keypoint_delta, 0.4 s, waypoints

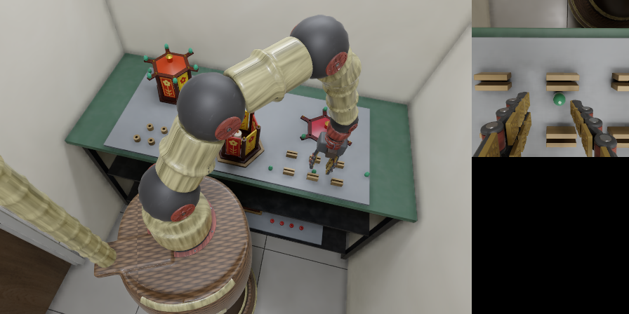R 343 970 579, 0 100 0, -98 0 19, 50. Base. Camera 1039, 1 84 54, 100 -2 0

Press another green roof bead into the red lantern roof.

R500531499496499501505499500 B500500500
